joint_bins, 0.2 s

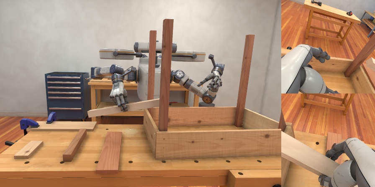R joints 101 61 -90 99 80 -64 65, 527 -207 201, 2 37 -93, 96 -26 -9, 31, tips 15 25 124, 23 71 125, 7 71 125, -10 43 56, -22 41 51. L joints 35 49 15 112 80 -87 57, 457 233 312, 20 -80 -57, -97 -23 -2, 80, tips 15 -1 126, 23 -96 126, 6 -97 125, -10 -40 65, -21 -39 58. Torso joints 580. Camera 1483 -189 468, -98 6 -20, 5 100 3

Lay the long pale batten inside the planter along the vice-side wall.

131 104 129 116 137 126 114 41 128 128 128 128 128 128 128 128 128 128 128 128 128 128 128 163 133 88 121 118 121 124 232 128 128 128 128 128 128 128 128 128 128 128 128 128 128 128 128
